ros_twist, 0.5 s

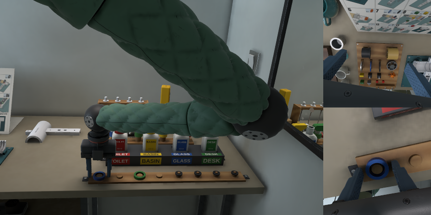R 530 -228 825, 0 0 -100, 19 -98 0, 54. L 716 569 1107, 0 0 -100, 0 -100 0, 110. Base. Camera -257 -467 1383, 93 5 -35, 8 -99 7

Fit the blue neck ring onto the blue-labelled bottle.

right_twist: {linear: {x: 0.000, y: 0.000, z: -0.007}, angular: {x: 0.00, y: 0.00, z: 0.00}}
right_gripper: {position: 0.014}
left_twist: {linear: {x: 0.000, y: 0.000, z: 0.000}, angular: {x: 0.00, y: 0.00, z: 0.00}}
left_gripper: {position: 0.110}
cmd_vel: {linear: {x: 0.000, y: 0.000}, angular: {z: 0.000}}
